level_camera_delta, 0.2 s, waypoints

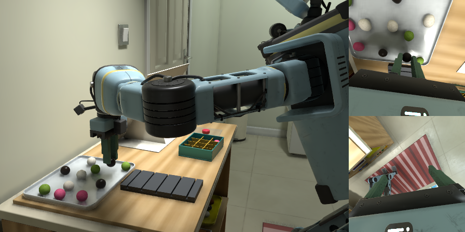R 471 208 1482, 1 100 0, 63 -1 78, 110. L -171 351 818, 0 100 0, 39 0 92, 23. Base. Camera 423, 1 27 96, 100 -2 0

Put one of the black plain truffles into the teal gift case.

R500500500 L523473516500500500495 B500500500
